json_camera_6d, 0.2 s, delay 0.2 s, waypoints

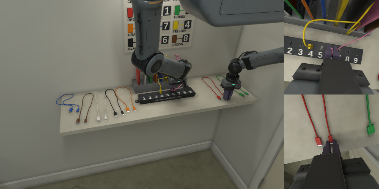R 502 19 1277, -1 83 56, 98 -9 15, 11. L 179 -45 1271, -13 45 88, 96 -15 22, 7. Base. Camera 1514, 1 -83 -56
{"right": {"position": [0.502, 0.019, 1.277], "rotation": [-0.174, -0.555, 0.814, 0.985, -0.090, 0.149], "gripper": 0.011}, "left": {"position": [0.179, -0.045, 1.271], "rotation": [-0.230, -0.882, 0.412, 0.964, -0.148, 0.221], "gripper": 0.007}, "base": [0.000, 0.000, 0.000]}

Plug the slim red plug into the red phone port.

{"right": {"position": [0.502, 0.019, 1.277], "rotation": [-0.175, -0.553, 0.815, 0.984, -0.084, 0.154], "gripper": 0.000}, "left": {"position": [0.177, -0.040, 1.273], "rotation": [-0.222, -0.883, 0.413, 0.964, -0.135, 0.230], "gripper": 0.000}, "base": [0.000, 0.000, 0.000]}
